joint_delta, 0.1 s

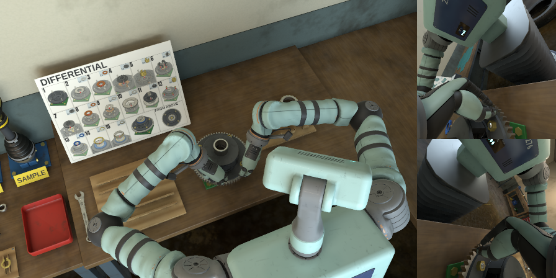R joints 78 49 -56 114 133 -86 -36, 391 -24 94, 12 12 -98, -71 71 0, 0, tips 13 30 105, 13 49 106, 5 37 63. L joints 66 49 -41 116 137 -102 -32, 393 71 94, 12 -12 -99, 71 70 0, 0, tips 13 -30 105, 13 -49 106, 6 -36 63. Torso joints 166. Base. Camera -86 269 1180, 49 -18 -85, -37 -93 -1

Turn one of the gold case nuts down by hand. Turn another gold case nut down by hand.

R504502501501505499502500t499501499i500500500m500500500 L503503501503505500503501t500500500i500500500m500500500 B500500500
